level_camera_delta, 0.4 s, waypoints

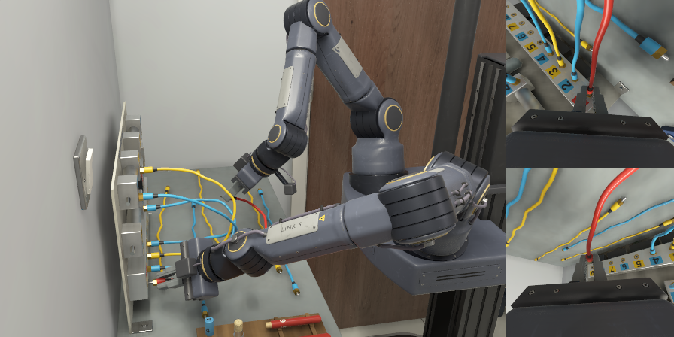R -57 597 1132, -60 75 27, -40 1 -92, 11. L -178 645 855, -78 53 34, 14 68 -72, 11. Base. Camera 727, 0 42 91, 100 0 0

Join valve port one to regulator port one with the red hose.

R501499500500500500489 L479500494500497502489 B500500500
